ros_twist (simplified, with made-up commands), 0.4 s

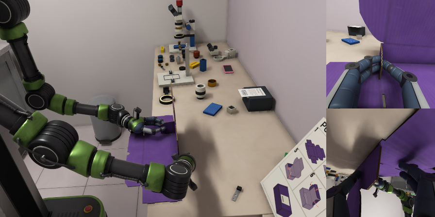R 639 -120 795, -30 68 -66, -81 -55 -20, 84, tips 0 -52 146, 12 48 146, -12 51 147. L 614 121 799, 99 -9 -14, -9 -100 1, 0, tips 0 8 145, 12 -7 145, -12 -8 147. Base. Camera 648 -809 1482, -2 85 -53, 100 -2 -8

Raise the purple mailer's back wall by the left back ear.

right_twist: {linear: {x: 0.001, y: 0.001, z: -0.002}, angular: {x: 0.00, y: 0.00, z: 0.00}}
right_gripper: {position: 0.087}
right_thumb: {thumb_x: 0.000, thumb_y: 0.000, thumb_z: 0.000}
right_index: {index_x: 0.000, index_y: 0.006, index_z: 0.000}
right_middle: {middle_x: 0.000, middle_y: 0.000, middle_z: 0.000}
left_twist: {linear: {x: -0.124, y: -0.021, z: 0.042}, angular: {x: 0.01, y: 0.26, z: 0.08}}
left_gripper: {position: 0.002}
left_thumb: {thumb_x: 0.000, thumb_y: 0.014, thumb_z: 0.004}
left_index: {index_x: 0.000, index_y: -0.011, index_z: 0.002}
left_middle: {middle_x: 0.000, middle_y: -0.016, middle_z: 0.004}
cmd_vel: {linear: {x: 0.000, y: 0.000}, angular: {z: 0.000}}
